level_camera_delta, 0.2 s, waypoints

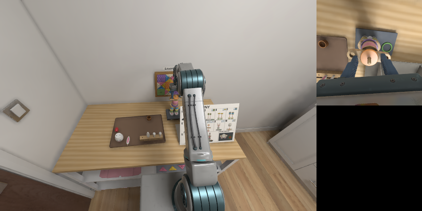R 144 581 703, 0 100 -1, 97 0 26, 53. Base. Camera 1562, 0 70 72, 100 0 0

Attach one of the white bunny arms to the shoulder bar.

R498472496 B500500500
